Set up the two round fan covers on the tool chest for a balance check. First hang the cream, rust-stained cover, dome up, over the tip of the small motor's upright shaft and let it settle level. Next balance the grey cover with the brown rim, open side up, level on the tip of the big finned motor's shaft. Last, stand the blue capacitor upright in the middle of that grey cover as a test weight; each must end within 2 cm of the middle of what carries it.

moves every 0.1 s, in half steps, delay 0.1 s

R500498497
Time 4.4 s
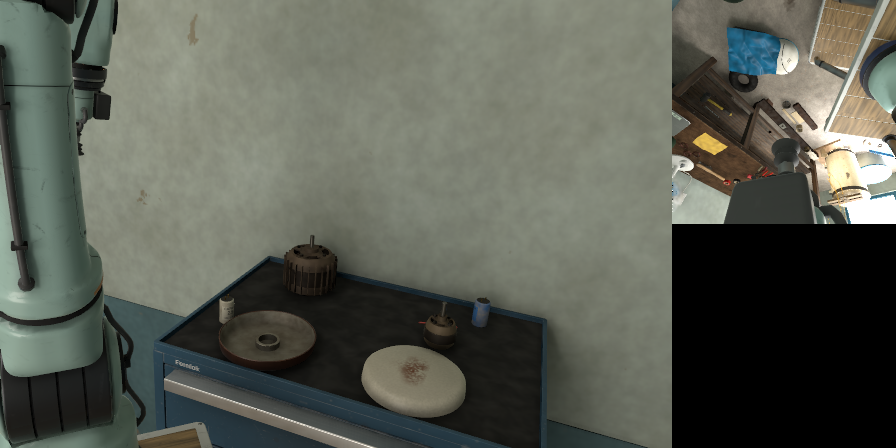C520 R413549442487599500572509431040e446490352

R514506498503500497500
R537518499509500495500
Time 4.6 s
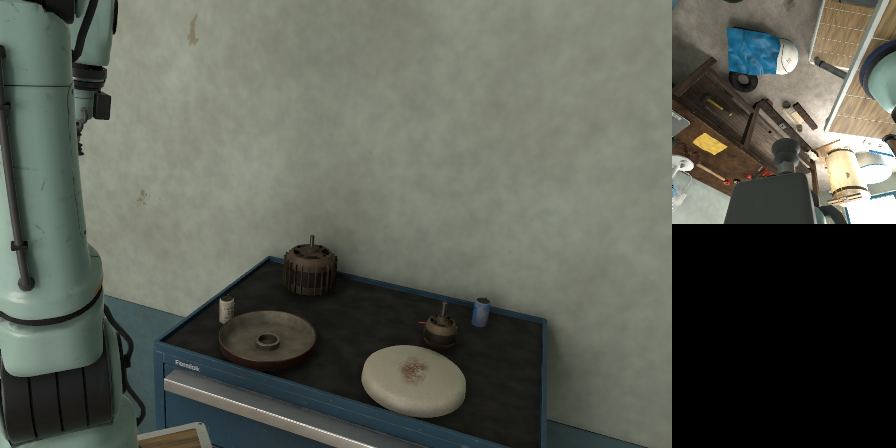C520 R413549442487599500572509431040e446490352

R562532500513502491500
R584542499518502487500
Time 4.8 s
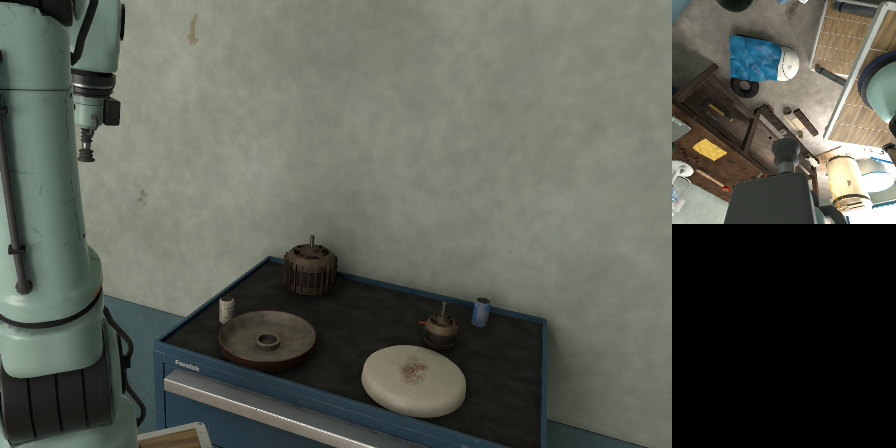C520 R418552442489599504572510431040e446490351

R593548498519502485500
R595550499519502485500
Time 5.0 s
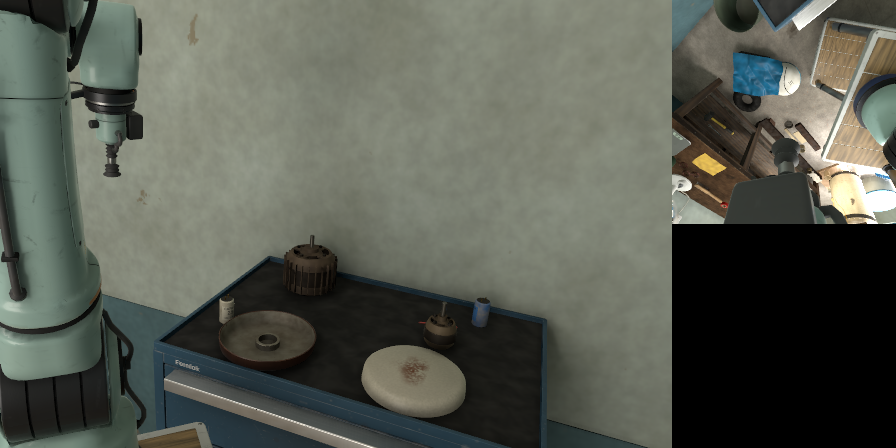C520 R428558442495599510572511432040e447491347

R598552500518502487500
R598552500515502486500
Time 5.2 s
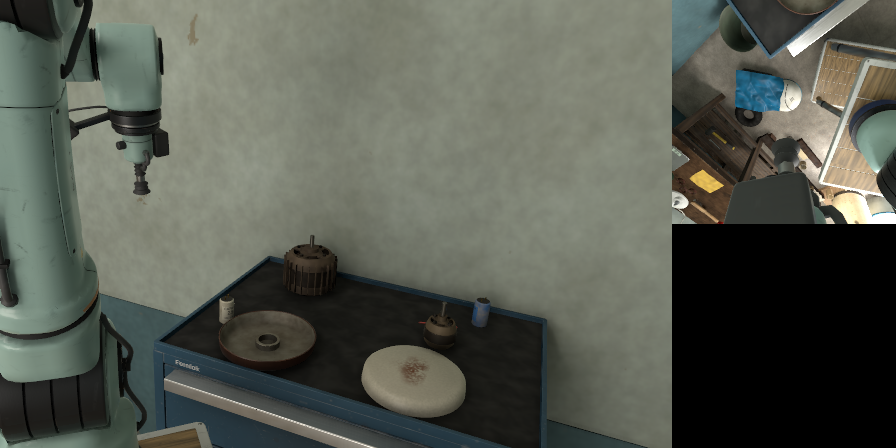C520 R439564442500599517572512432040e448492343

R598550500513502488500
R598550500512502489500
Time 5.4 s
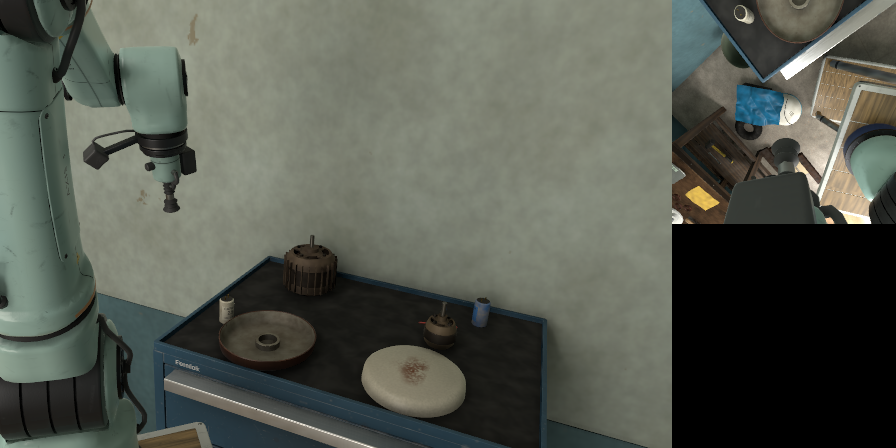C520 R450569442504597522572512432040e447492342

R598552500509502489500
R596552501507502490500
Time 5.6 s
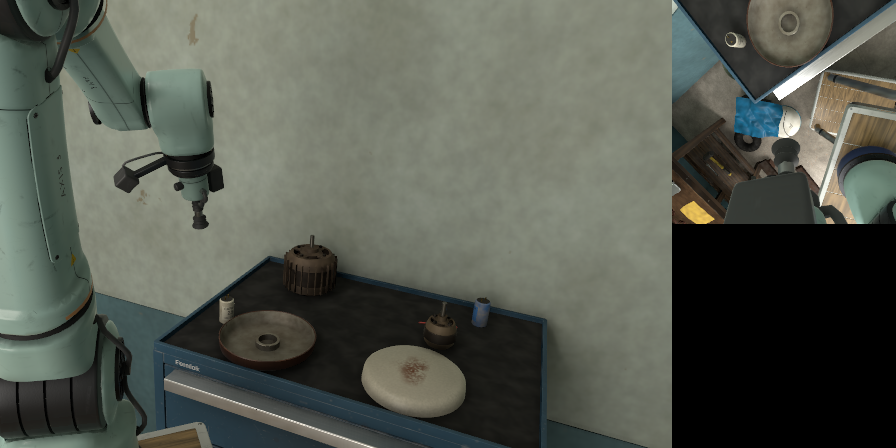C520 R461575443508596526572512432040e446492342

R598550500505502493500
R598550500502502493500
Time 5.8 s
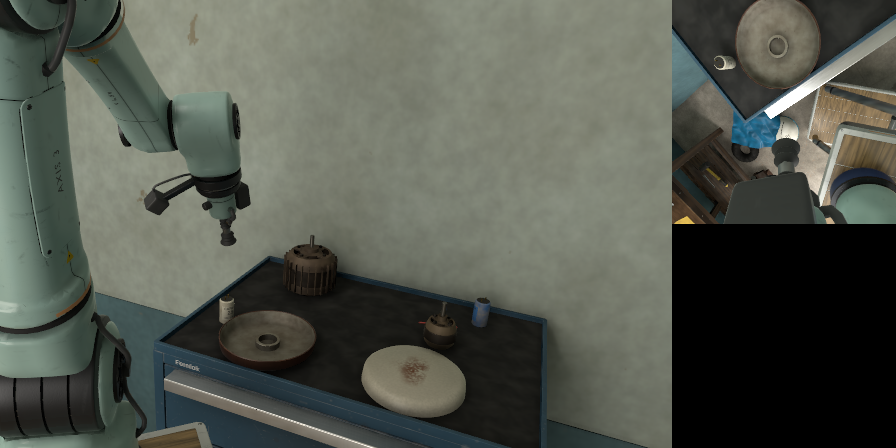C520 R471581443511595528572512432040e445491346

R599552501502502493500
R598552502502502493500
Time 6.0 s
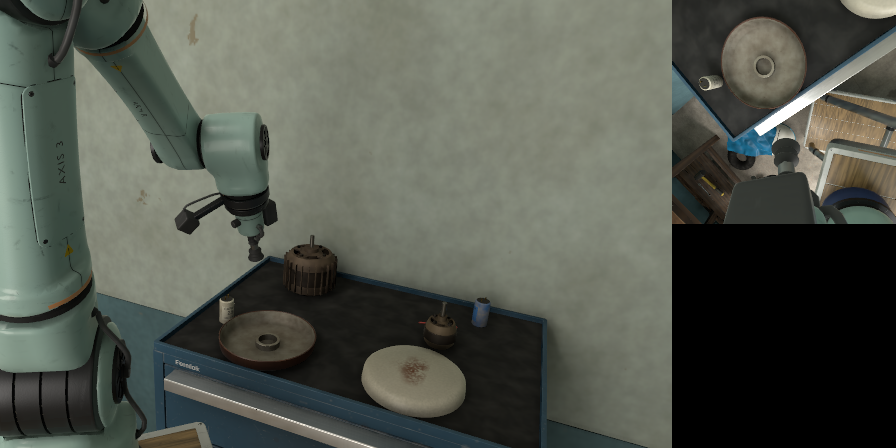C520 R482587443513595528572510431040e444489354

R596550501500502494500
R595548499499502493500
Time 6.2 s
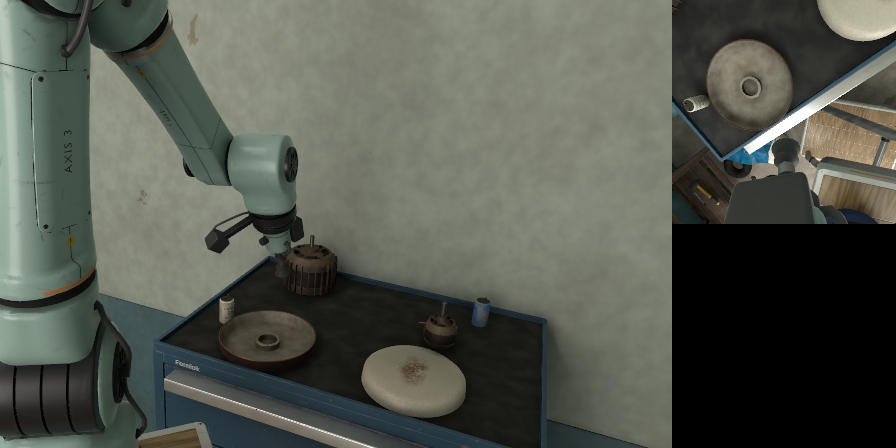C520 R493593443515595528572509431040e444488365

R596546501499502493500
R596548501499502493500
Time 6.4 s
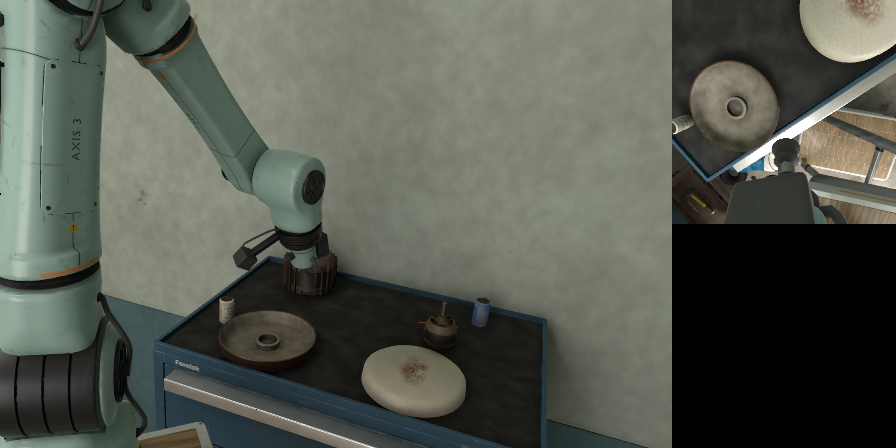C520 R503598443517595528571507430040e442488380

R598552500496502493500
R598552500495502494500e573536588
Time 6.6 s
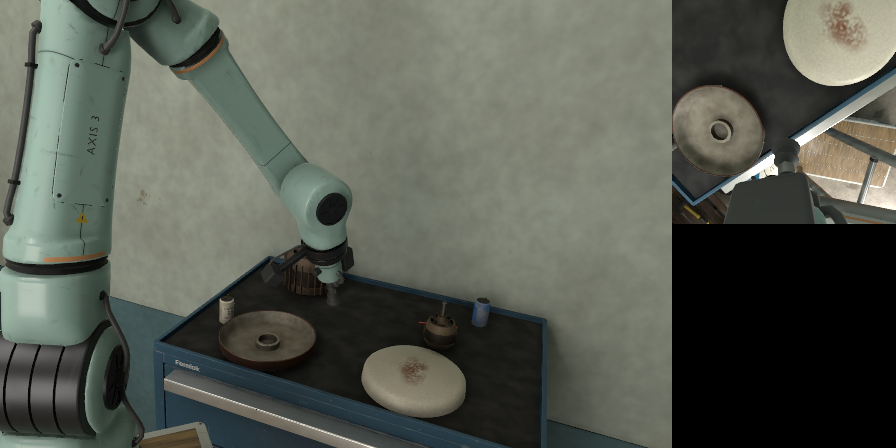C520 R514604444520594527571505430040e443491397

R598552500495502494500
R596550498493502495500
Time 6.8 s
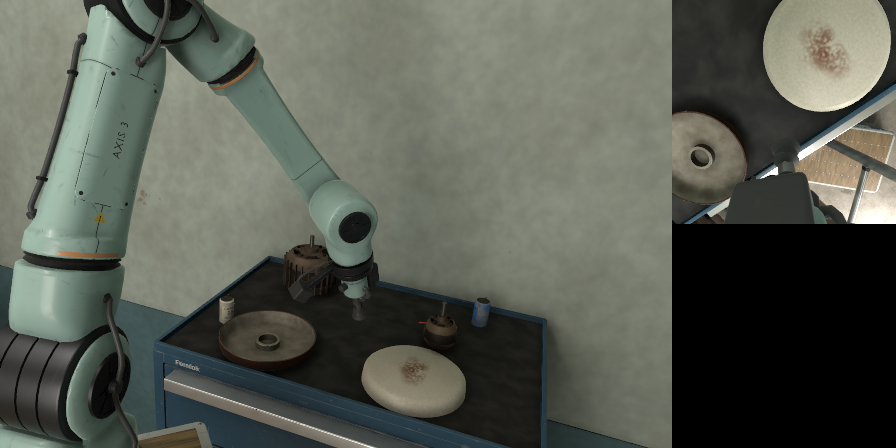C520 R525610444522594524570502429040e451496407

R586546499493502495500
R575538499493502495500
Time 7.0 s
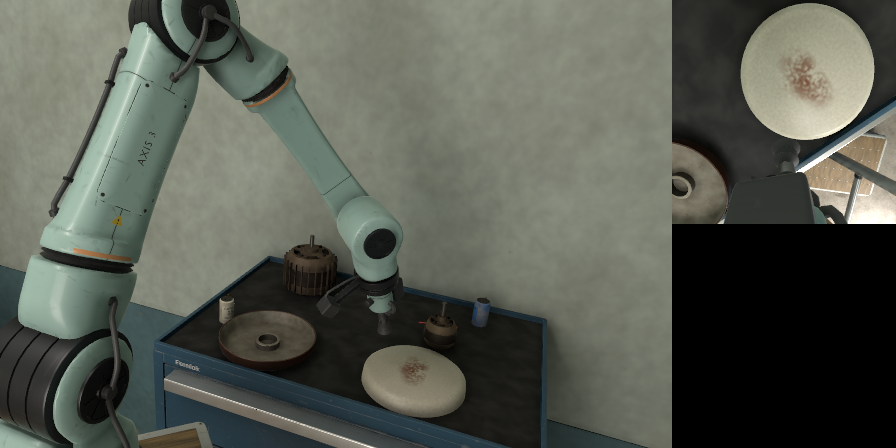C520 R536616444524595521570499429040e460501415

R550524498496502496500
R520510498497500497500
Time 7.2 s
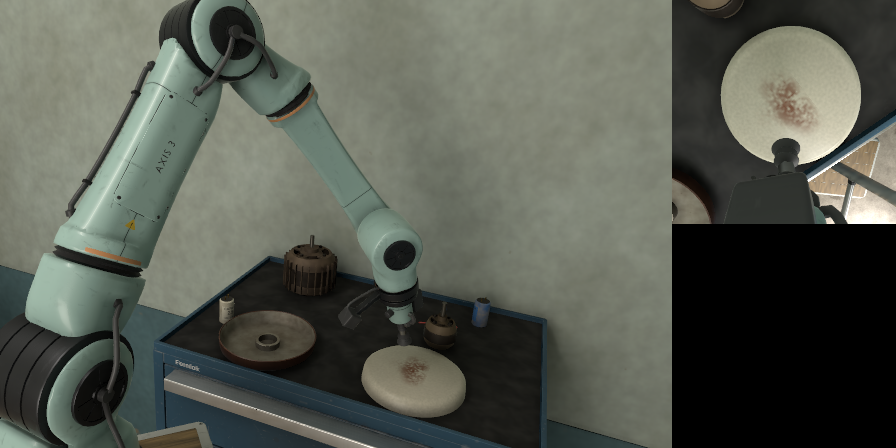C520 R543620444525595518569496428040e467506420

hold
hold
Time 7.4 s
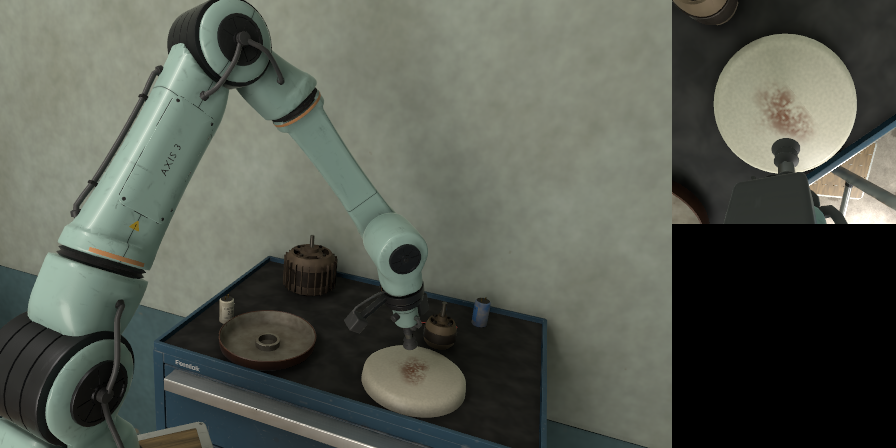C520 R545621444526595518569495428040e468507422

hold
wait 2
R497494497
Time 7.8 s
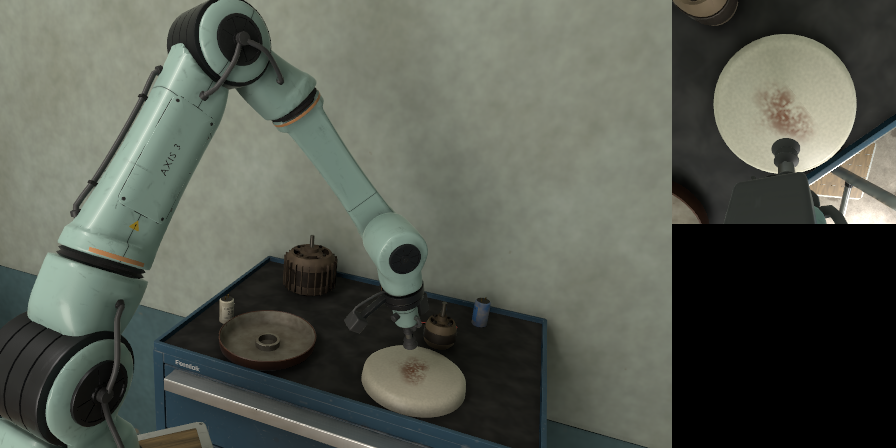C520 R545621444526595518569494428040e468507422

R496494496
hold
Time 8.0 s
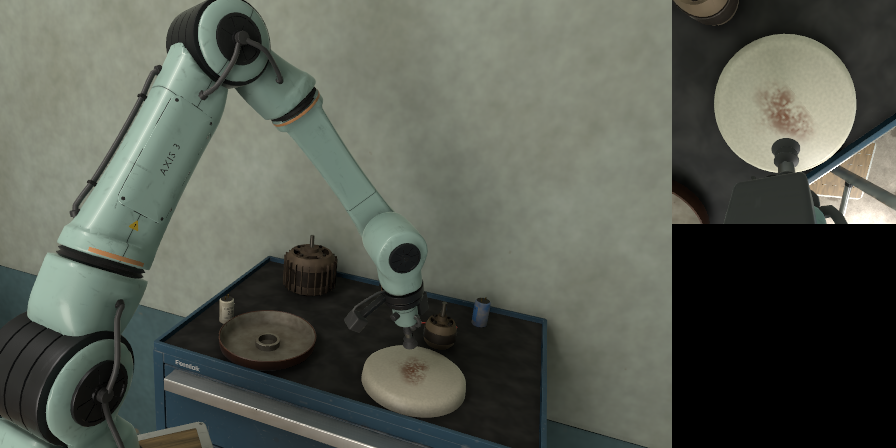C520 R545621444526595518569494428040e468507422

hold
R506510500494500508460
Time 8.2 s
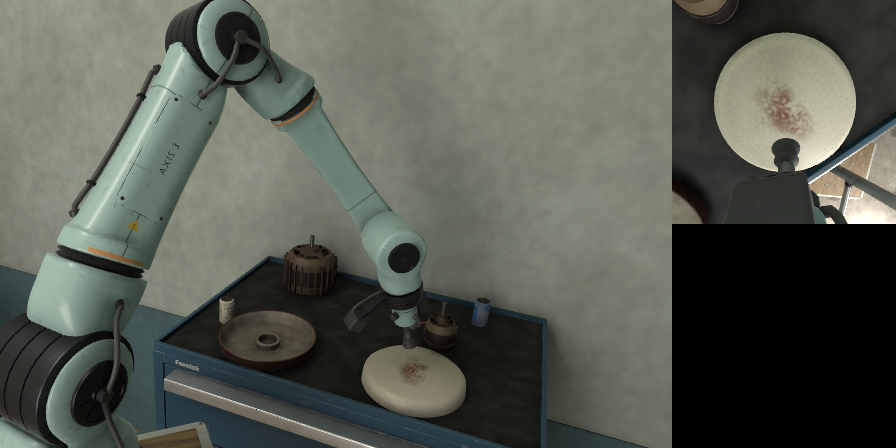C520 R544621444526595518569494428040e468507422

R511526503489500518500
R514540506486500521500
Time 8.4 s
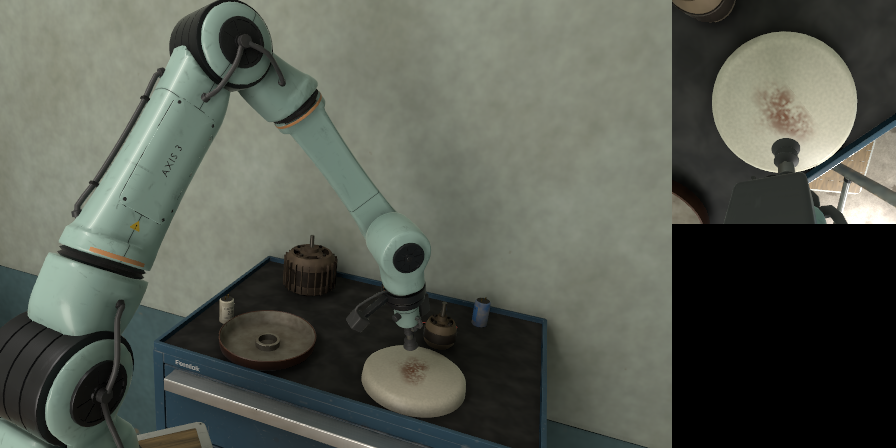C520 R545623445522597515570495428040e469508423

R514546509488500517500
R511544506493500510500
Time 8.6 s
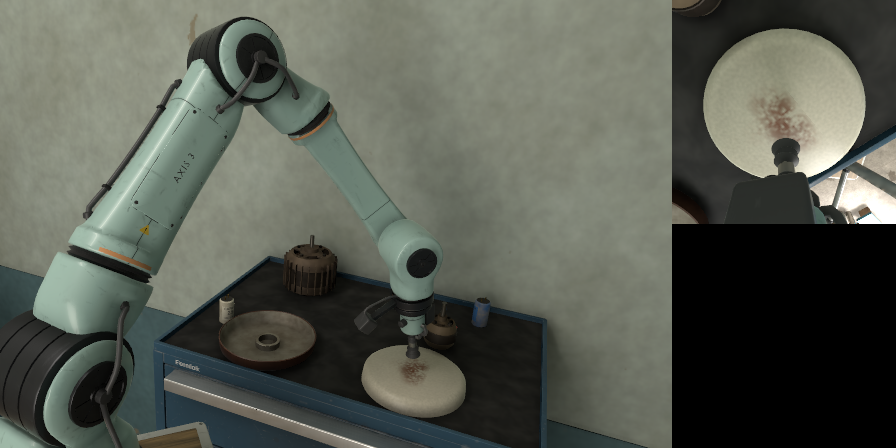C520 R547628446514599510570497429000e473513427

R507534502
R503520500
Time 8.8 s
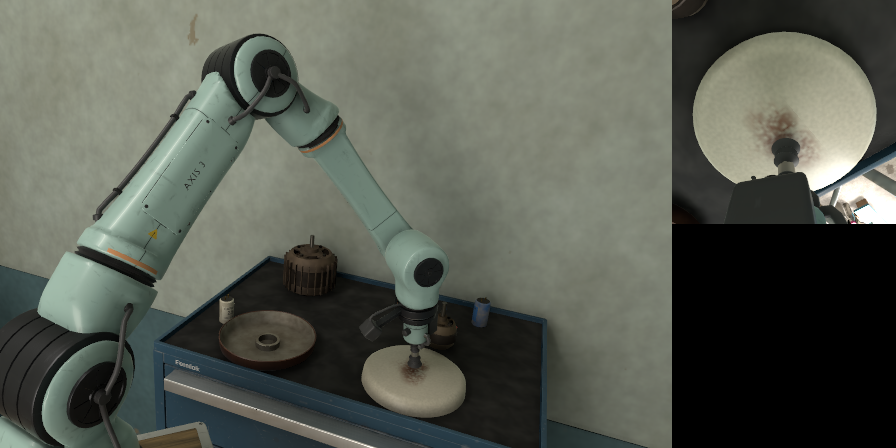C520 R548633446511599507570497428000e477517431

R501512499
R500506497
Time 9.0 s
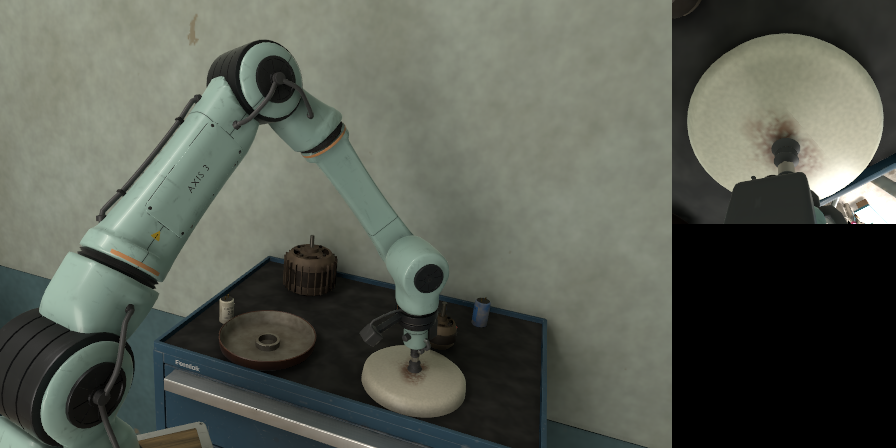C520 R549635447511599507570497429000e478519432

R497506497
hold
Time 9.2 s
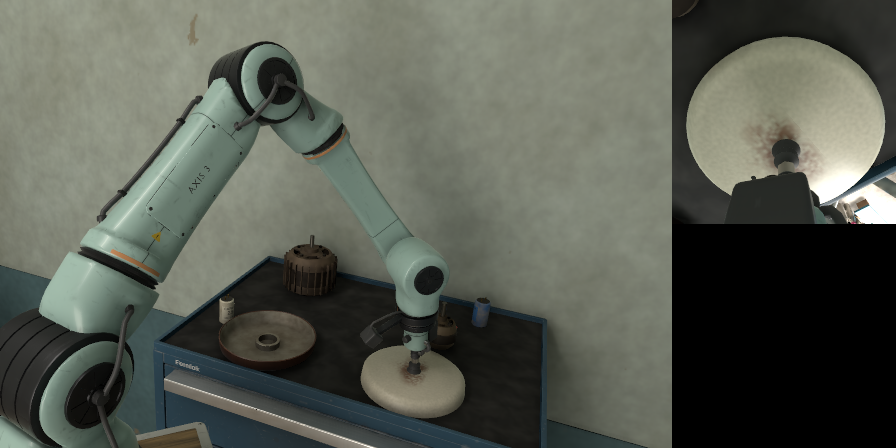C520 R549635447511599508570498429000e479520432

R499502499
R499490499
R499472499503500497500
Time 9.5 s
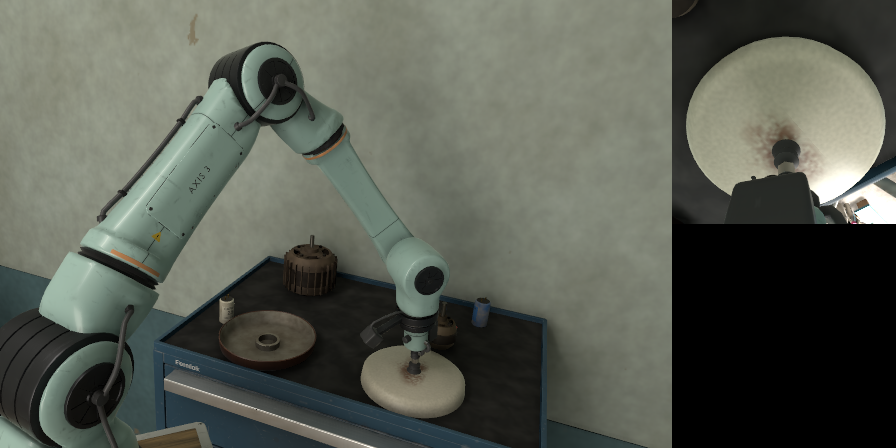C520 R549635447511599507570498429000e479520432

R503450503506500492500
R508436512510500488500
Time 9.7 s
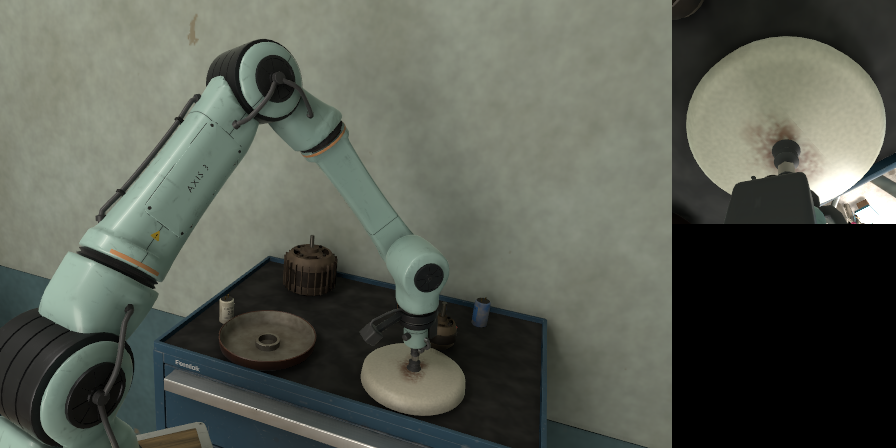C520 R549633447512599508570498429000e478518431

R511444520513500482500
R512460522515500478500
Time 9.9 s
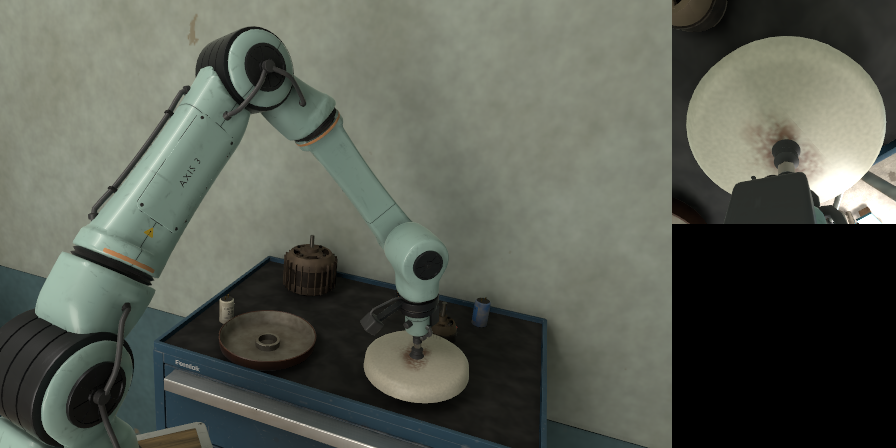C520 R549626448516598512570497428000e475514428

R508478514511500485500
hold
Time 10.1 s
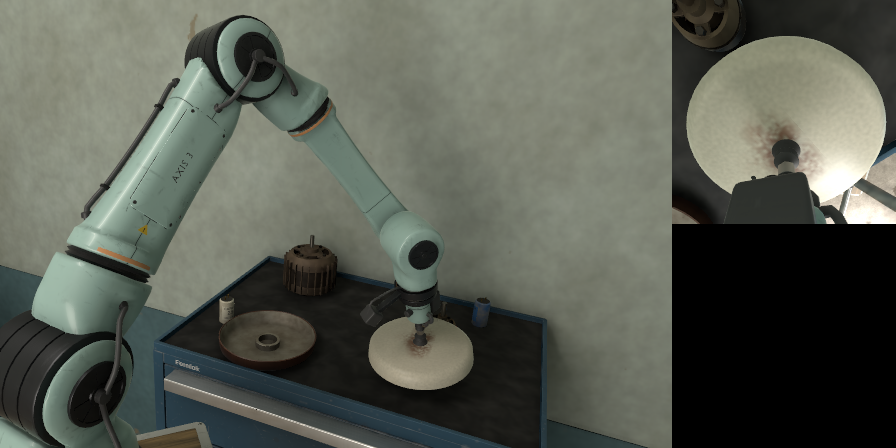C520 R551622451524595517569495428000e472512427

hold
hold
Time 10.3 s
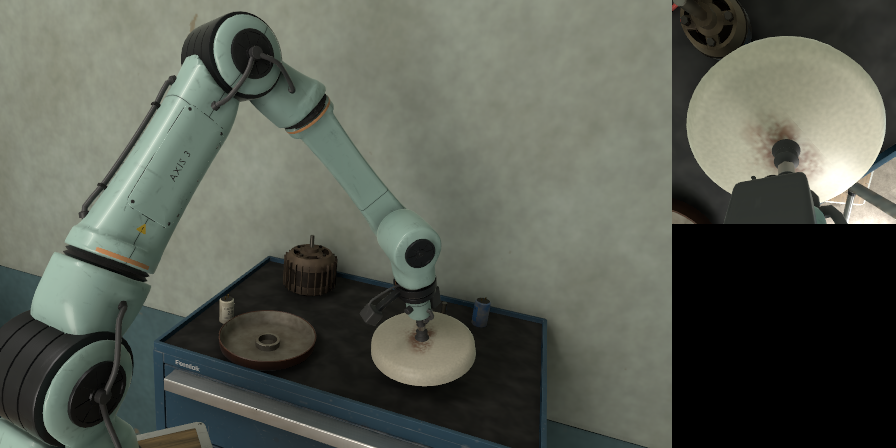C520 R551621452526595519569495428000e472511426

hold
hold
R501498499
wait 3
R507480510
